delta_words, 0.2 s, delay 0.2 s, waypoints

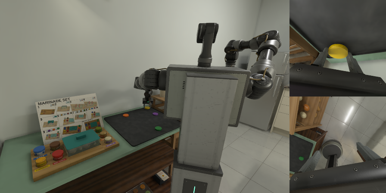R 684 223 1176, 0 100 0, 98 0 -22, 110. L 44 593 1503, -2 90 44, -100 0 -5, 56. Base. Camera 1402, 1 30 95, 100 -3 0

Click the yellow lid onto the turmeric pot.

R up 1 near 1 tipaway 0 L left 34 up 41 near 74 cw 14 close 12 B500500499
